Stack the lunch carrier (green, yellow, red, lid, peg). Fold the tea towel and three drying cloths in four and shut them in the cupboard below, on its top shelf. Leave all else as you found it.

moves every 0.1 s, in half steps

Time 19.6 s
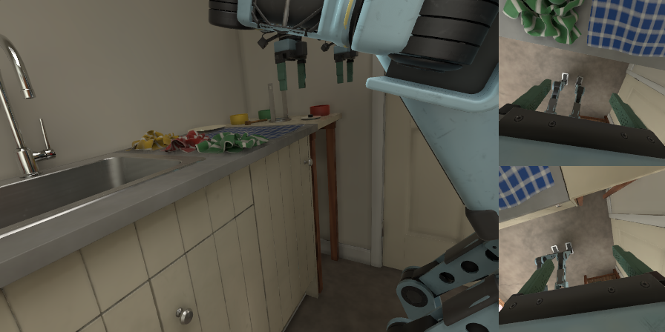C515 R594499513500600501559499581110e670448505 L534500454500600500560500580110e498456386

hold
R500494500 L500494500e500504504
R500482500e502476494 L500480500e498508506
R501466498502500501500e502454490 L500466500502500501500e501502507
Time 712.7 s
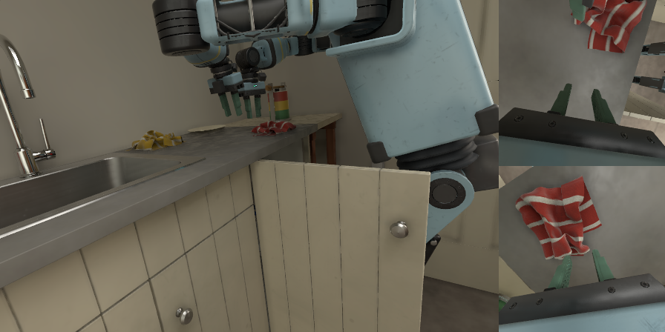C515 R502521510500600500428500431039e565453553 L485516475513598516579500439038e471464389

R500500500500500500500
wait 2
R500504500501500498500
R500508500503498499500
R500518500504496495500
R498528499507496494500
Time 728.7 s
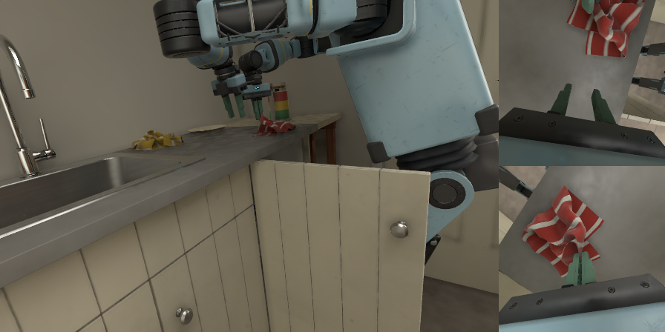C515 R508523508504599490406500465003e568455556 L488517476513598516579500439038e471465390

R520486504492532499500e524488519 L512506503
R521488502494532499500 L513508505
R520490500494530499500 L514508508
R518490499496530500500 L515508511
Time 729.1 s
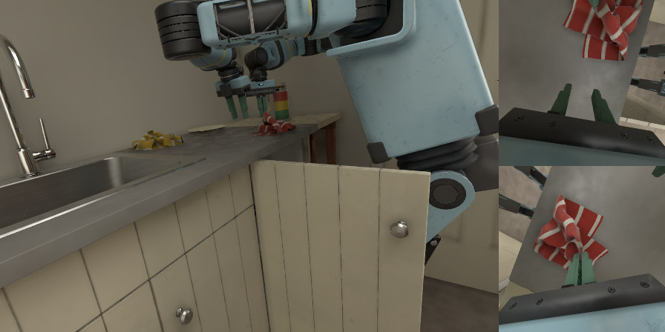C515 R512520509501599485401500488003e573453561 L491519477513598516579500439038e471466392

R518494499496530500500 L515510511
R520494500496530500500 L517510512
R520494500496530500500 L517510512
R518494499496530500500 L517510512
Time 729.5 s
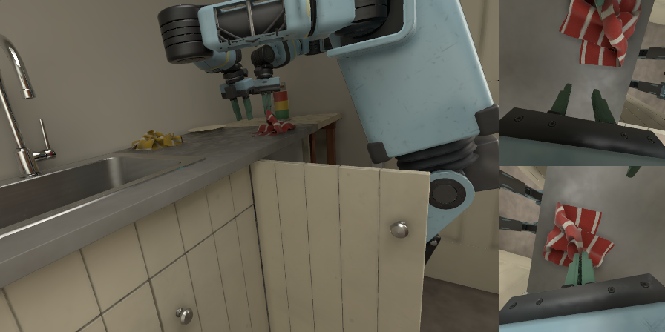C515 R516519509498598482400499509003e579453564 L494521479513598516579500439038e471467395

R519494502496530500500e525490513 L515510511
R520494500494530499500e529490514 L515510511
R518494499494530499500e524490510 L515508511
R517494501496528500500e522494509 L515508511
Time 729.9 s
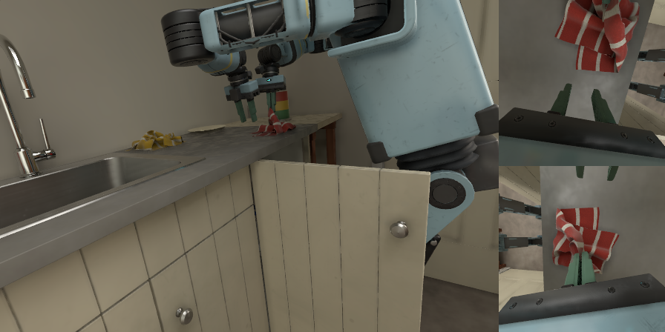C515 R520518509492597479406500534003e584451567 L498523482513598516579500439038e472468398

R515494500497524501500 L513508510
R511496500497516501500 L508506506
R504498500498510499500 L505502504
hold
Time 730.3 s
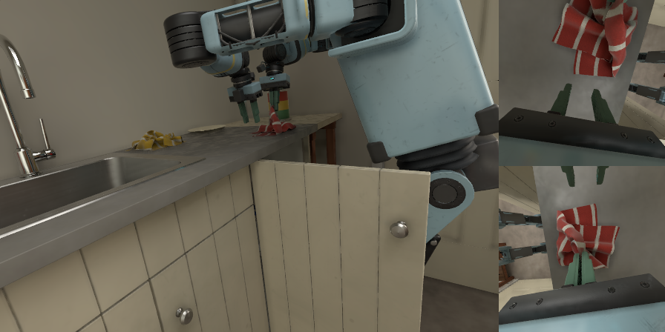C515 R522517509489597478411500546003e588450568 L500524483513598516579500439038e472469400

hold
hold
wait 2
L502502501
L503504503499498502500
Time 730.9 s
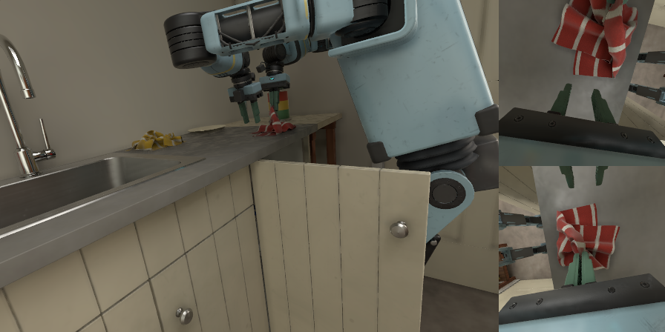C515 R522517509489597478412501547003e588450568 L500525484513598516579500439038e472469400

L507508509497494503500
L512512514497490503500
L515518515494488504500
L516520518494488504500
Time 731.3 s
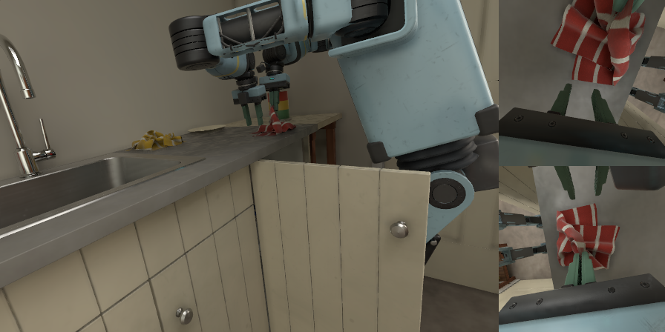C515 R522517509489597478412501547003e587450568 L503527486510599514583500444038e473470405

L516518518494490504500
L515518515495492502500
L511520511497494503500
L506520507499496502500
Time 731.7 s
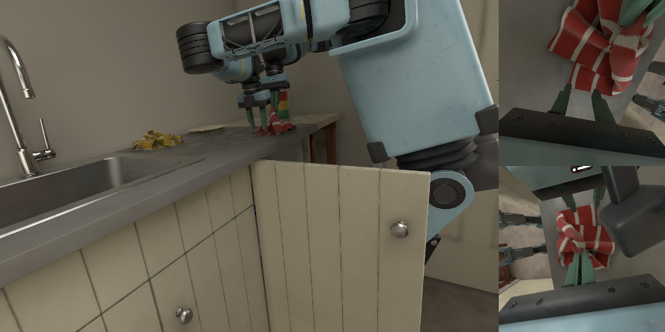C515 R522517509489597478412501547003e587450568 L506532489506599511586500450038e475471411

L505518504e503502508
L501518503
L501516503
L501516503
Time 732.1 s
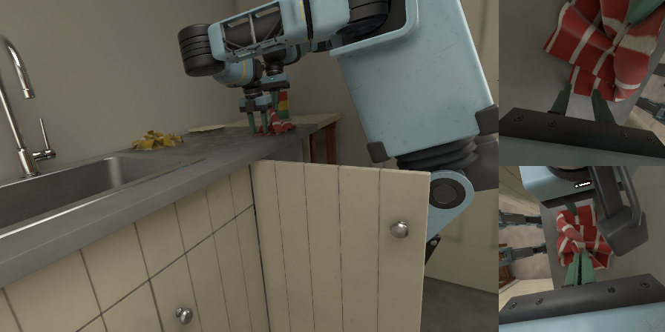C515 R522517509489597478412501547003e588450568 L506536490506599511587500450038e475472412

L501510503
L502506501
hold
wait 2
L500502500
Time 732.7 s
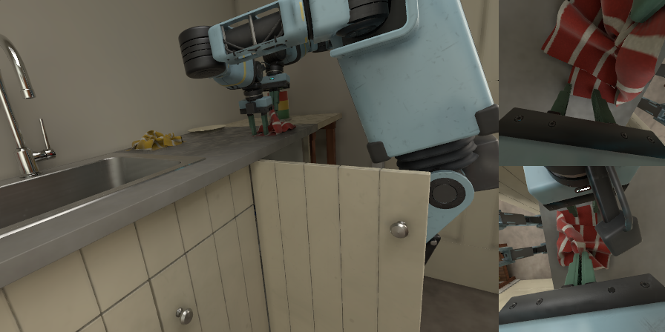C515 R522517509489597478412501547003e588450568 L507537490506599511587500450038e475473412

L499504502499500502500
L499508502501500503500
L500508500
L500508500500500500494
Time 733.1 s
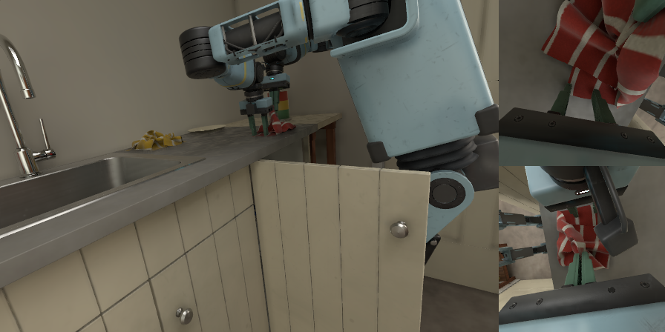C515 R522517509489597478412500547003e588450568 L507538491505599512587501450038e475474413

R500500500 L500510500
L500508500
hold
L498508499500500500494
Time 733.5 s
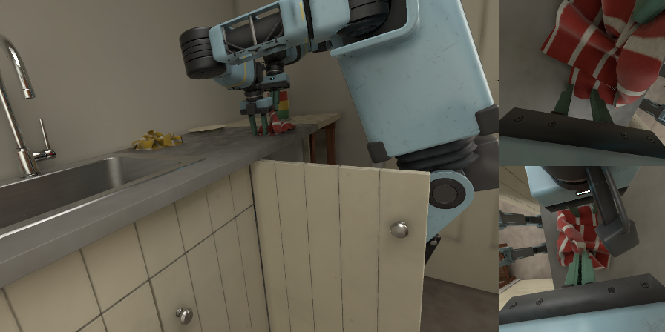C515 R523517509489597478412501547003e588450568 L507538491506599511587500450027e476474413

hold
L498506499
hold
L497508501501500503494
hold
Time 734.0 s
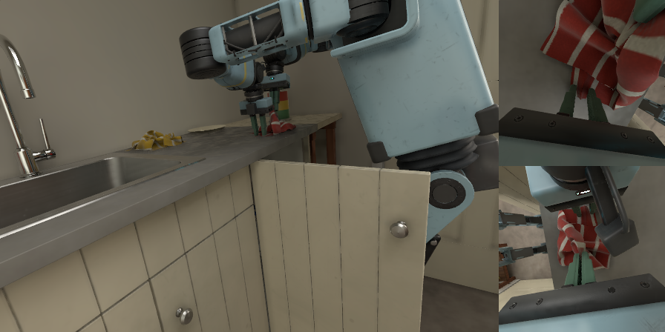C515 R523517509489597478412501547003e588450568 L507538491506599511587501450021e476474413

L498506499
hold
L498508499500500500495
hold
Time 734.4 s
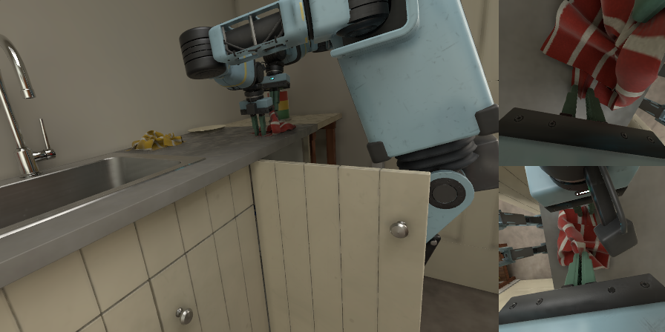C515 R523517509489597478412501547003e588450568 L507538491506599511587501450016e475474413

hold
hold
L498508499500500500494
hold
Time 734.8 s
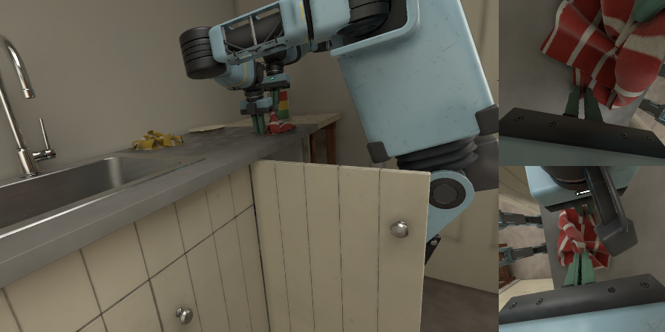C515 R523517509489597478412500547003e588450568 L507538491506599511587501450010e475474413

hold
hold
L498508499499498502496
hold
L498508499500500500504
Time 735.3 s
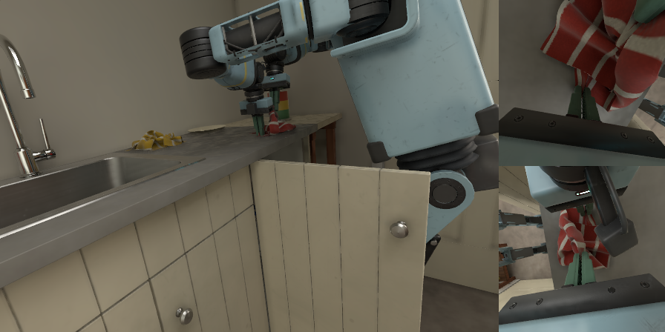C515 R523517509489597478412500547003e588450568 L507538491505599511587501451004e476474413

hold
L498508499500500500495
hold
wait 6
L500502500
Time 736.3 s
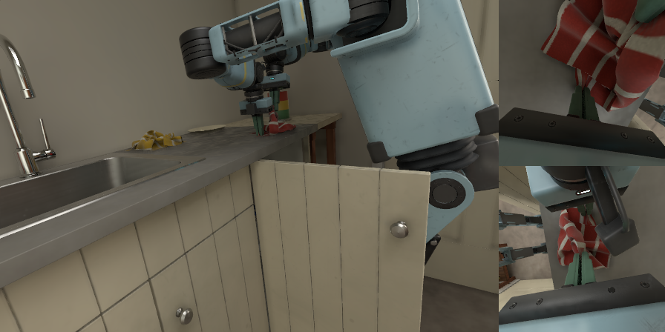C515 R523517509489597478412500547003e588450568 L507538491505599511587501451002e475474413

L501502498500498500500
L502496496500496500500
L502486496500494500500
L499480497500494500500
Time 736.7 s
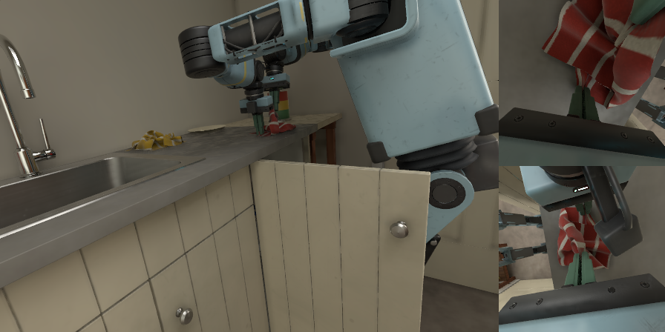C515 R522517509489597478412501547003e588450568 L507536490505599512588501453002e475473412

L500476496498492499500
L500476496498492499500
L500478496498492499500
L500480496500492500500
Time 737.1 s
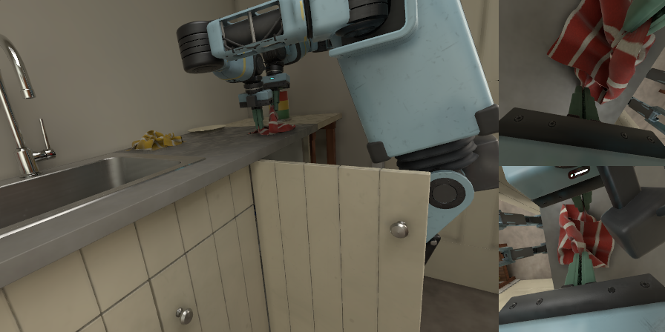C515 R522517509489597478412500547003e588450568 L507531489505599511591500459002e475471412

L500480496500494500500
L499486497500496500500
L500494500
hold
hold
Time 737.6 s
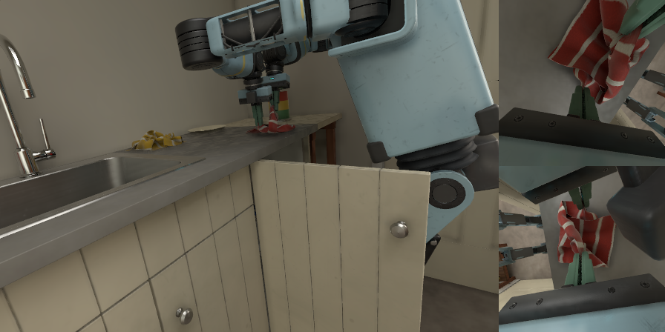C515 R522517509489597478412501547003e588450568 L507528489504599511592500461002e475469411

hold
R501496503 L499496497500496500500
R500492504502502501500 L499488497500492500500
R501482507503504503500 L494470498497486501500
R502474512503506503500 L491456496497478503500
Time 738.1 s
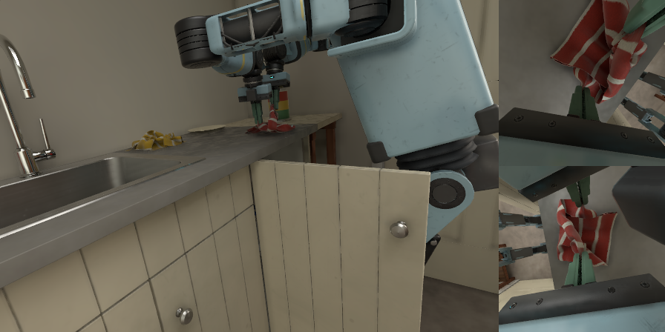C515 R523515510488597479412499548003e589449569 L506525488503599511594500467002e474468411

R500466515506508502500 L490444493498472506500
R499464517506510502500 L491440492496470505500e500456500
R499460517505510504500 L488436493496470505500
R501462518505510504500 L487438495496468505500
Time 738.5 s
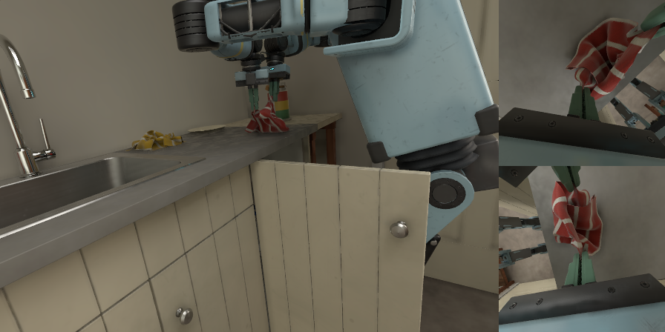C515 R523507513484597484416495554003e592445569 L503512487497600508599504488002e474459411

R500460520505508504500 L487438495498468506500
R497456518507508503500e512470497 L484438496499470506500
R491450520509506504500e508466492 L479438498502470505500
R488446523509504504500e508468492 L474438500507470505500
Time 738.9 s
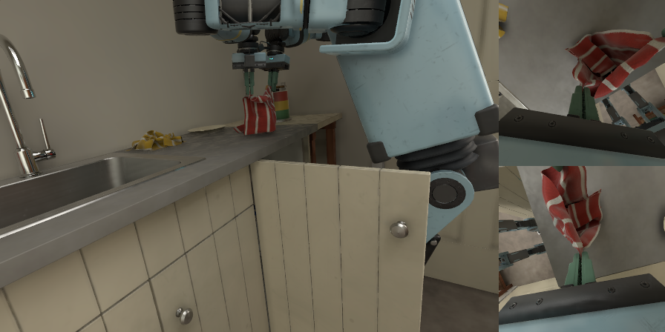C515 R522497517480597490419490558003e595439568 L500498486492599506599508511002e475451411

R485442526511502505500 L471438503509472504500
R485440526513500505500 L470438505510472507500
R483438525513500505500 L469438506510472507500
R483436525513502505500 L469436506512472507500
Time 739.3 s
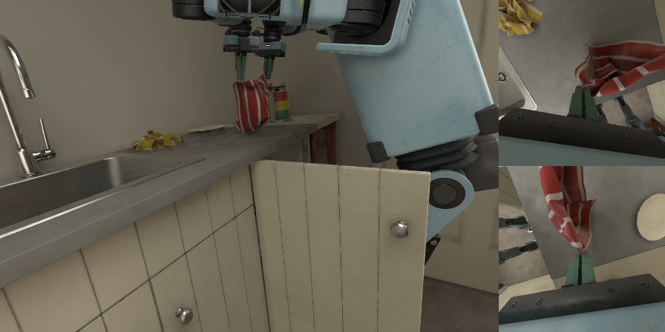C515 R519484523476597499420481557003e596433567 L493484487486598511594510533002e476444409

R480436526513502505500 L467436506512472507500e508462491
R477436527512502507500 L466436507512474507500e510462496
R475434528511500509500 L462434512512476507500e510466496
R472432529509500508500 L461432516514476508500e513466501
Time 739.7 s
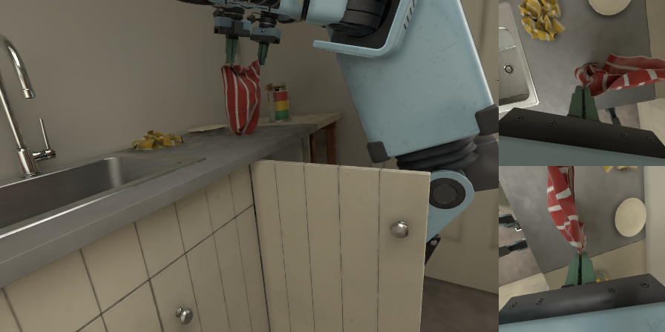C515 R515471528472596506422473557003e595427564 L487472488479596516586511550002e478436407

R468430530509500510500 L460428518517478507500
R466430529510500513500e496474483 L461430520515480506500
R467434527510500513500e496474483 L462434518514480508500
R472442525509500510500e496480485 L467442516512482507500
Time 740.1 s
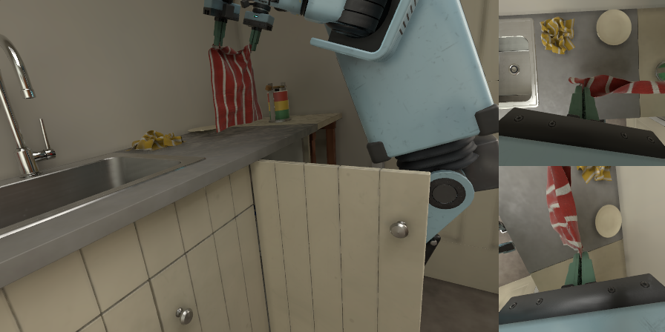C515 R507454535463592513425462554003e594422560 L477455493469593522575509566002e481430408

R480460517505500509500 L477460512508488506500
R489480511 L489482506506494502500
R496490505 L495488502
R500498500502500501500
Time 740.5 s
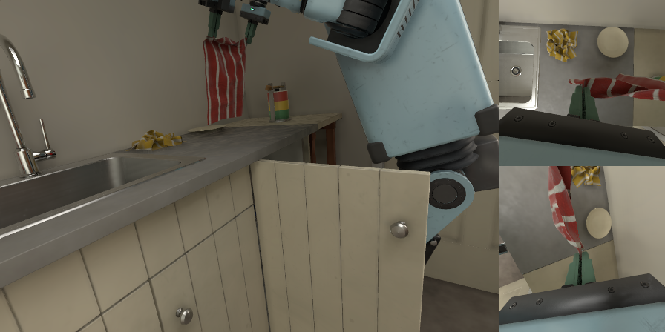C515 R504448538460590515426458553003e594420559 L474449494466591525571507571002e483427409

hold
hold
hold
hold
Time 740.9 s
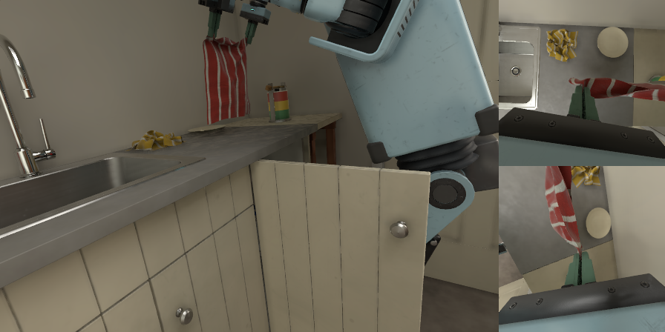C515 R504448537460590516426458553003e594420559 L474449494466591525571507570002e483427409

L500500500500498500500
hold
hold
hold
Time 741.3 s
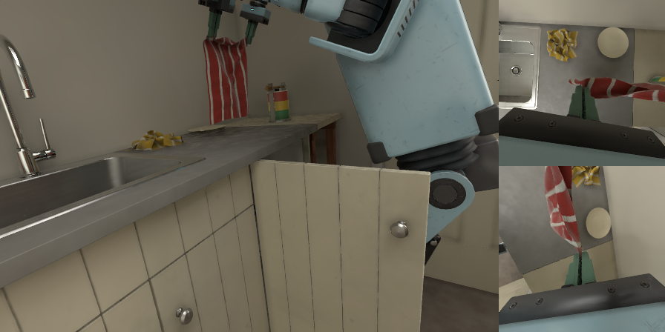C515 R504448537460590516426458553003e594420559 L474449494466591525570507571002e483427409

hold
hold
hold
hold
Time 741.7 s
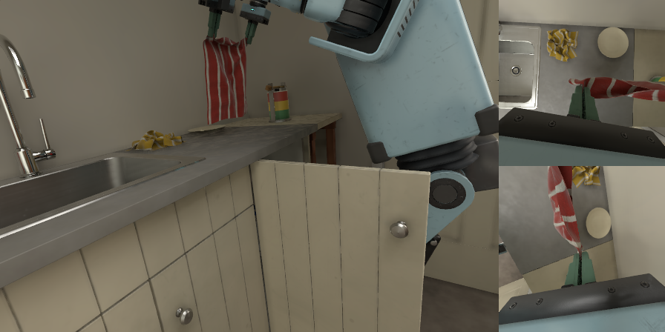C515 R504448537460590516426458553003e594420559 L474449494466591525570507571002e483427409

hold
hold
hold
hold
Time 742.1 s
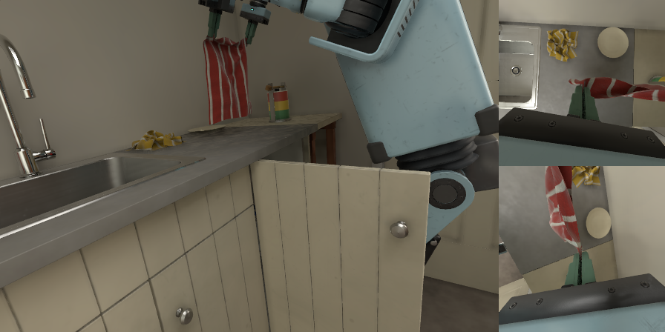C515 R504448537460590516426458553003e594420559 L474449494466591525570507571002e483427409

hold
hold
hold
hold
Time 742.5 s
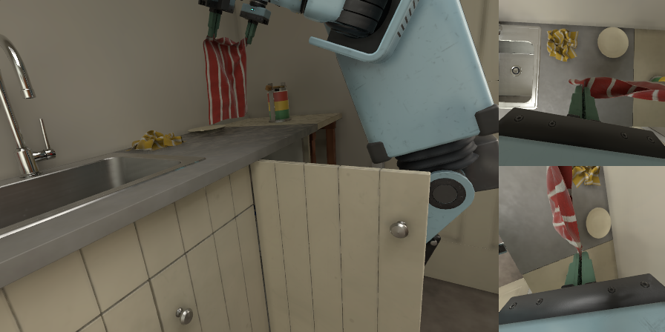C515 R504448537460590516426458553003e594420559 L474449494466591525570507571002e483427409

hold
hold
hold
hold
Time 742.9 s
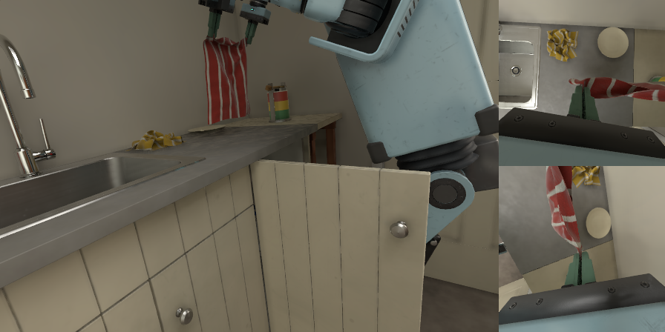C515 R504448537460590516426458553003e594420559 L474449494466591525570507571002e483427409

hold
hold
hold
hold
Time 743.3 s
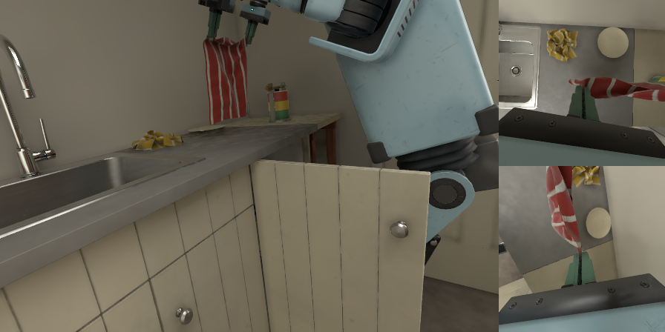C515 R504448537460590516426458553003e594420559 L474449494466591525570507571002e483427409

hold
hold
hold
hold
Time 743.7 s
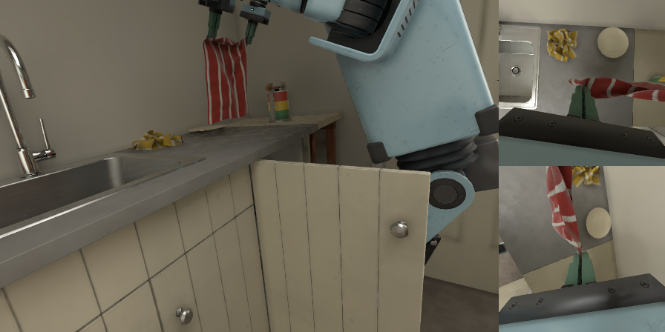C515 R504448537460590516426458553003e594420559 L474449494466591525570507571002e483427409

hold
hold
hold
hold
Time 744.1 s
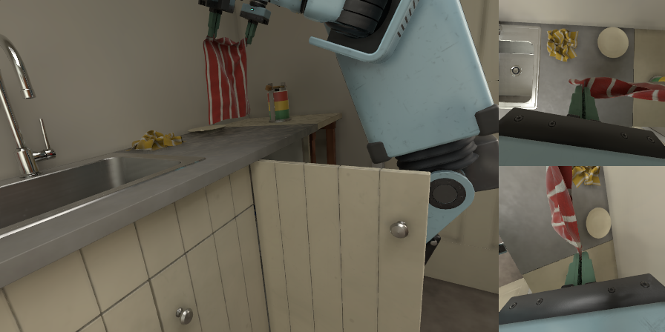C515 R504448537460590516426458553003e594420559 L474449494466591525570507571002e483427409

hold
hold
hold
hold
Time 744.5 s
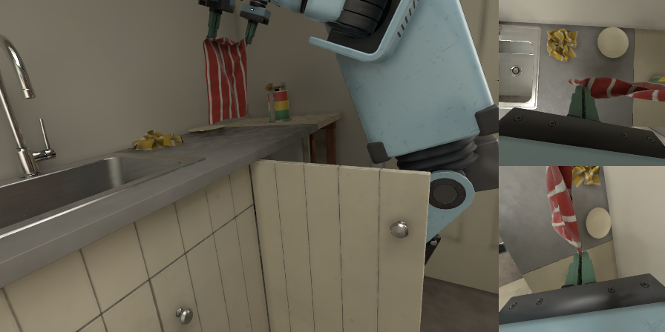C515 R504448537460590516426458553003e594420559 L474449494466591525570507571002e483427409

hold
R494500504 L495502502
R488502508501500503500 L488502508501500503500
R473502517504500506500 L473502517504498506500
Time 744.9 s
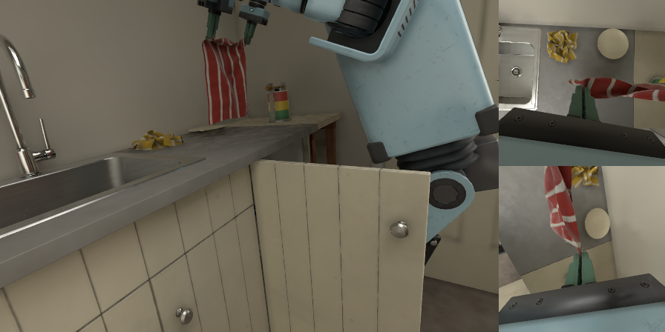C515 R502449539459590517427456553003e593421559 L472449496465590525570507571002e483428410

R460502528507500509500 L459500526507498509500
R448502534508500512500 L447502532509498510500
R445504537510500513500e479504493 L443502537511498511500e501506513
R445504537510500513500 L443504537511498511500e502506516
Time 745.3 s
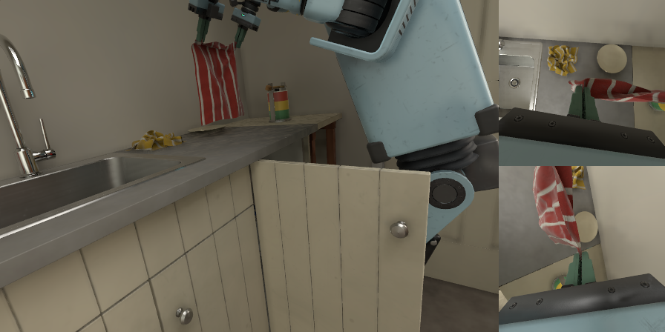C515 R491449546451585522431447550003e589422558 L460450503458585530568508573002e483429413

R448502534508500512500 L446502534511496511500e503506514
R454508532507500509500 L453508530509496510500
R459508530507500509500 L458508528509498510500
R463512526508500508500 L462512523508498508500
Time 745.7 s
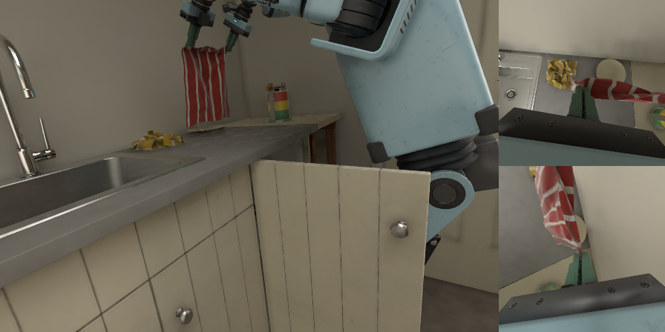C515 R481451553445580526435440547003e584425557 L450452509451580535566508574002e483431416

R466514523506502507500 L465512522507496505500
R472514519504502506500 L470512520505496504500
R480518516503500503500 L478518515505498504500
R494524504 L493526501502498501500
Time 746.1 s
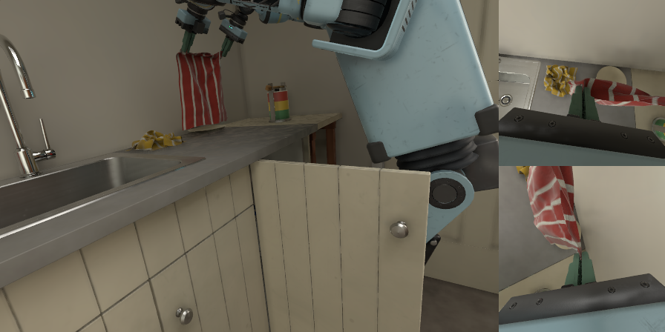C515 R476455557443577528437437546003e581428556 L445456513448577537565507576002e483434419

R508530491498500499500 L508530491501498498500
R520534483497500497500e513502510 L519532482500498496500
R526536481497500497500e519502512 L526536481498498495500
R528538479497500497500e519502512 L526540479496498494500
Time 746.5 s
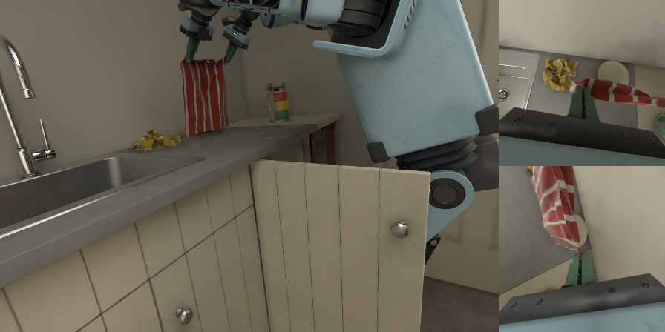C515 R480462553445579527436439547003e583429559 L449463509450579536564506577002e480437415

R531542478496500494500e516508513 L529542478496500494500
R533542475496500494500 L530544476496500494500
R533546473496500494500 L533546473496498494500e489510474
R535548474496500494500 L535548474496498494500
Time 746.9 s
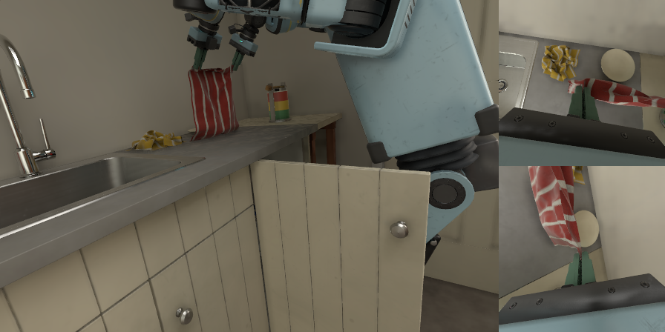C515 R487472547448582525433443548003e587431562 L456473504453582533563505577002e477441410

R534546476 L534546476
R522530485497500497500 L522532485497500497500
R507510494 L507510494
R501500498500500500500
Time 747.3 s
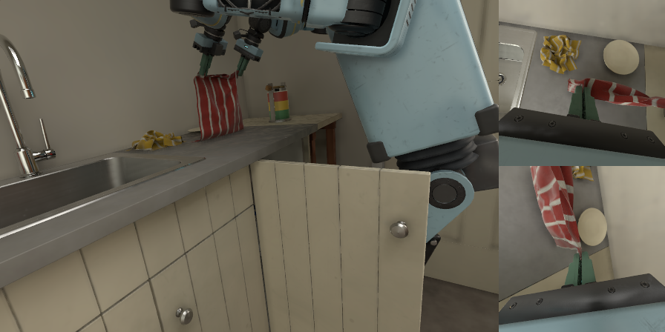C515 R491477545449583523433445549003e589433563 L460478501455583532564505577002e476443407

hold
hold
hold
hold
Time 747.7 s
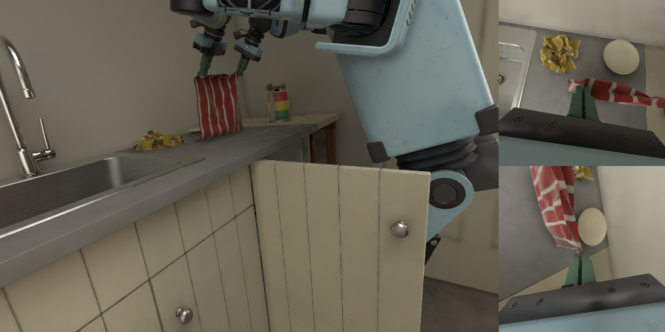C515 R491477545449583524433444549003e589433563 L460478501455583532564505577002e476443407

R515522489499500497500 L514522488499500497500
R532542477497500497500 L530542476
R538552473495500496500 L536552472497498497500
R536548472496500494500 L536550472496498494500
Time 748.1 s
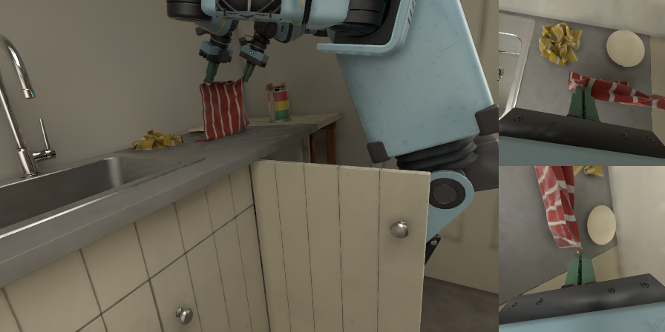C515 R497485540451584522431447550003e591435565 L466486496457585531563504577002e475446404

R536550472e508508506 L538550473496498494500e494514484
R538550473498500495500e508508506 L536550472498498495500e494514484
R538548473495500496500e508512508 L536548472498500495500e495516487
R538548473495500496500 L538548473496500494500
